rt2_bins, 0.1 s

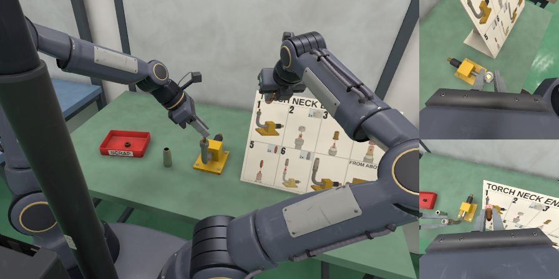R 490 -227 306, 60 23 -77, 36 -93 0, 14. L 431 -51 193, 25 -57 -79, -92 -40 0, 20. Base. Camera -227 -261 662, 78 23 -59, 29 -96 1

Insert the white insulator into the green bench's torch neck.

0 128 128 128 128 128 128 238 128 128 125 128 128 128 224 128 128 128
